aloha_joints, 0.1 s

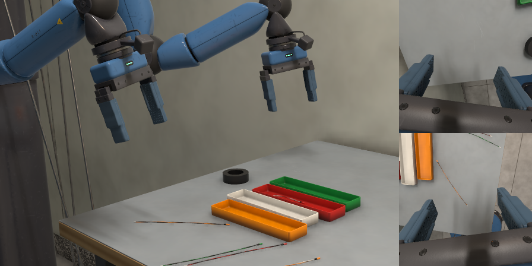R joints -30 21 98 4 -103 -171, 522 65 204, 20 19 -96, 40 -91 -10, 94. L joints 51 7 109 3 -107 118, 352 538 153, 14 9 -99, -20 -97 -11, 94. Torso joints 802. Base. Camera 1542 -420 466, -84 49 -24, 52 85 -5
[0.896, 0.121, 1.904, 0.058, -1.863, 2.059, 1.00, -0.530, 0.358, 1.712, 0.069, -1.789, -2.985, 1.00, 0.802, 0.000, 0.000, 0.000]

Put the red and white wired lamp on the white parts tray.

[0.893, 0.117, 1.911, 0.056, -1.864, 2.061, 1.00, -0.526, 0.355, 1.717, 0.072, -1.789, -2.987, 1.00, 0.802, 0.000, 0.000, 0.000]
